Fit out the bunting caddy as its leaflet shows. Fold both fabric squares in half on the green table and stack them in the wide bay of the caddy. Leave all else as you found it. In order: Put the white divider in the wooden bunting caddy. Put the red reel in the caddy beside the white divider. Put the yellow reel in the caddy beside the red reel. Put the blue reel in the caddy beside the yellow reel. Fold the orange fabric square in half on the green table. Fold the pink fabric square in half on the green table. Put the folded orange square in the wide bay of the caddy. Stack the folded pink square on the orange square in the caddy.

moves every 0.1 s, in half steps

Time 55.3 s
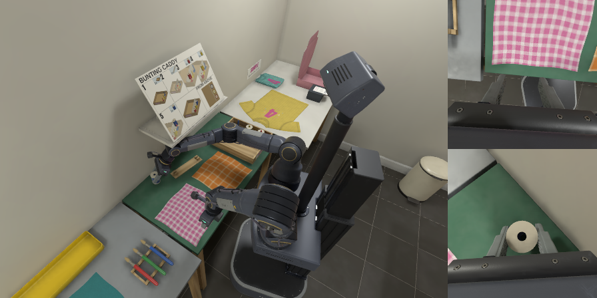C546 R412755439447582479463500593043e515710484 L488737370482598511553500585055e534623322

R553468511500498500500
R579478522500496500500e548498570
R597486531500496500500e563504580
R604490536500494500500e573506580
R605492541500494500500e578502575
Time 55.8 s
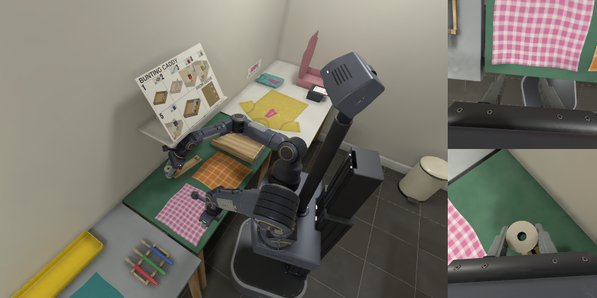C546 R433749446447582477460500592043e529709503 L488737370482598511553500585055e535623322

R604492545500494498500e583498570
R601492548499494498500e587500563
R600490552498494500500e595500559
R598490553500494500500e597500551
R597490555500494500500e600498544
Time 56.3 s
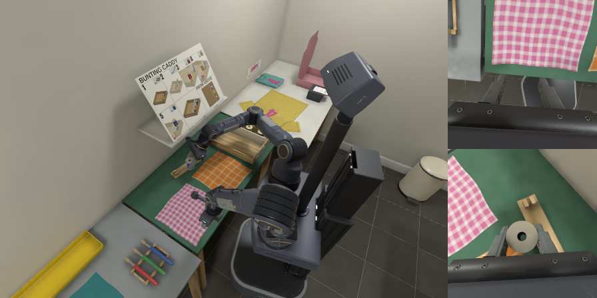C546 R460747459448582475456500590043e553708520 L488737370482598511553500585055e534623322

R595490559500494500500e604498536
R592488562500494500500e608500529
R589488564500494500500e612498522
R589488565500494498500e610498513
R586488567500494498500e608500504
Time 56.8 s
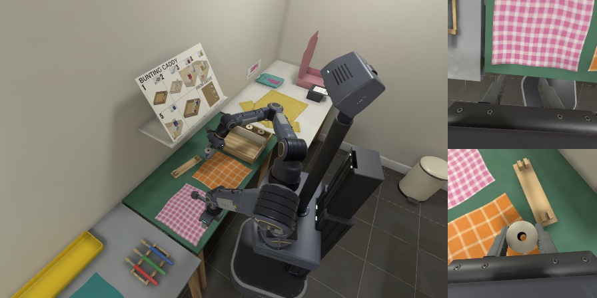C546 R484745476450582472451500587043e583708527 L489736370482598511553500585055e534623322

R586486569500494500500e612502497
R585488573500494500500e608506490
R579486573500494500500e599508484
R577486579500494500500e590504479
R574486582500494500500e580504477
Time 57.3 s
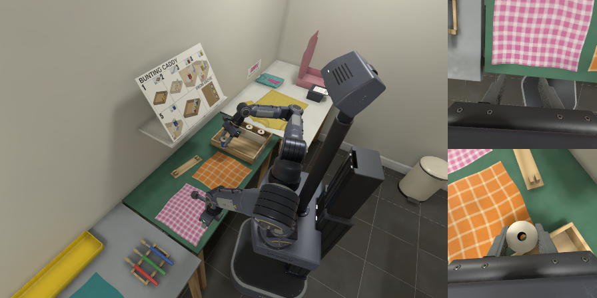C546 R506741496451582470447500585043e611709524 L488736370482598511553500585055e534623322

R570488583500496500500e564506477
R564488584500496500500e550502480
R560488589500494500500e537498484
R555488594500494500500e523498489
R546488596500496500500e509496496
